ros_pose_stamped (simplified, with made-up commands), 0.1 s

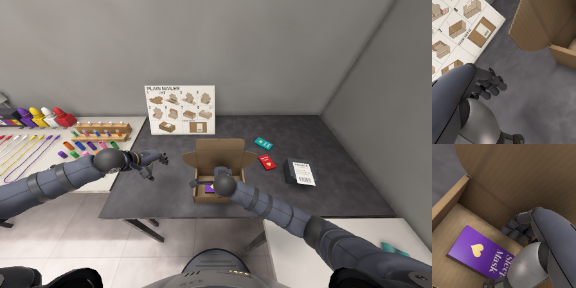R 440 -12 55, 0 0 -100, 100 0 0, 72, tips 15 3 125, 21 90 125, 4 91 125, -13 91 122, -27 89 109. L 458 243 143, 0 0 -100, -91 41 0, 70, tips 15 -4 124, 21 -89 126, 4 -89 125, -12 -90 122, -28 -92 108. Base. Head 0 48. Camera 129 0 672, 67 0 -74, 0 -100 0
right_pose: {position: {x: 0.4405, y: -0.0115, z: 0.0548}, orientation: {x: -0.707, y: -0.707, z: -0.001, w: 0.001}}
right_gripper: {position: 0.0725}
right_thumb: {thumb_x: 0.0153, thumb_y: 0.0028, thumb_z: 0.1247}
right_index: {index_x: 0.0207, index_y: 0.0899, index_z: 0.1254}
right_middle: {middle_x: 0.0041, middle_y: 0.0906, middle_z: 0.1252}
right_ring: {ring_x: -0.0125, ring_y: 0.0908, ring_z: 0.1218}
right_little: {little_x: -0.0266, little_y: 0.0888, little_z: 0.1092}
left_pose: {position: {x: 0.4575, y: 0.2433, z: 0.1425}, orientation: {x: 0.544, y: -0.839, z: 0.002, w: 0.001}}
left_gripper: {position: 0.0695}
left_thumb: {thumb_x: 0.0150, thumb_y: -0.0044, thumb_z: 0.1243}
left_index: {index_x: 0.0210, index_y: -0.0889, index_z: 0.1255}
left_middle: {middle_x: 0.0042, middle_y: -0.0890, middle_z: 0.1248}
left_ring: {ring_x: -0.0124, ring_y: -0.0898, ring_z: 0.1219}
left_little: {little_x: -0.0278, little_y: -0.0918, little_z: 0.1083}
base: {forward: 0.0000, left: 0.0000, turn_left: 0.000}
head: {pan: -0.001, tilt: 0.837}

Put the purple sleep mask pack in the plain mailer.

right_pose: {position: {x: 0.4396, y: -0.0144, z: 0.1077}, orientation: {x: -0.675, y: -0.738, z: -0.001, w: 0.001}}
right_thumb: {thumb_x: 0.0154, thumb_y: 0.0021, thumb_z: 0.1247}
right_index: {index_x: 0.0207, index_y: 0.0901, index_z: 0.1253}
right_middle: {middle_x: 0.0041, middle_y: 0.0904, middle_z: 0.1252}
right_ring: {ring_x: -0.0125, ring_y: 0.0910, ring_z: 0.1218}
right_little: {little_x: -0.0272, little_y: 0.0915, little_z: 0.1085}
left_pose: {position: {x: 0.4576, y: 0.2432, z: 0.1425}, orientation: {x: 0.544, y: -0.839, z: 0.002, w: 0.000}}
left_gripper: {position: 0.0696}
left_thumb: {thumb_x: 0.0151, thumb_y: -0.0045, thumb_z: 0.1243}
left_index: {index_x: 0.0209, index_y: -0.0886, index_z: 0.1255}
left_middle: {middle_x: 0.0043, middle_y: -0.0883, middle_z: 0.1249}
left_ring: {ring_x: -0.0124, ring_y: -0.0900, ring_z: 0.1219}
left_little: {little_x: -0.0278, little_y: -0.0917, little_z: 0.1084}
base: {forward: 0.0001, left: 0.0000, turn_left: 0.000}
